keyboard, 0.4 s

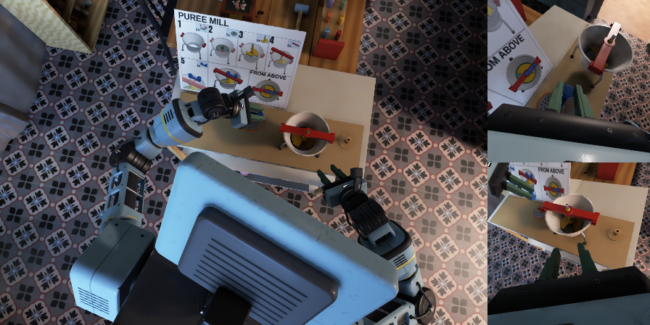R 254 879 132, -26 71 65, 93 0 36, 34. L 55 934 336, 71 70 10, 13 0 -99, 21. Base. Camera 1073, 0 98 18, 100 0 0

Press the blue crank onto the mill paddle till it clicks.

L> d68 r44 s30 e6 x21
